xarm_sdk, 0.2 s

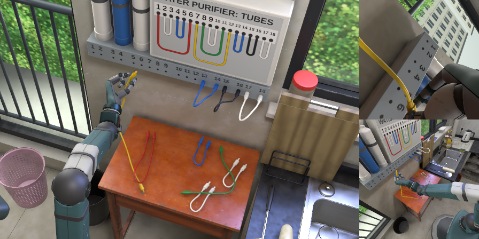R 691 132 439, 92 -38 14, 34 91 25, 3, tips 15 33 124, 16 58 126, 7 45 63. Base. Camera -333 -455 1649, 59 22 -78, 40 -91 4
arm.set_servo_cartesian([690.9, 131.5, 439.4, 62.0, 73.3, 40.5])
arm.set_gripper_position(28)
arm.move_thumb(15.3, 33.3, 124.3)
arm.move_index(15.7, 58.0, 126.0)
arm.move_middle(6.9, 44.8, 62.8)
base.move(0.0, 0.0, 0.0)

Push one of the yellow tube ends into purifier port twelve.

arm.set_servo_cartesian([690.9, 131.6, 440.3, 62.6, 72.8, 41.1])
arm.set_gripper_position(0)
arm.move_thumb(16.9, 42.2, 121.9)
arm.move_index(16.8, 49.8, 123.6)
arm.move_middle(6.8, 45.1, 63.6)
base.move(0.1, 0.0, 0.0)
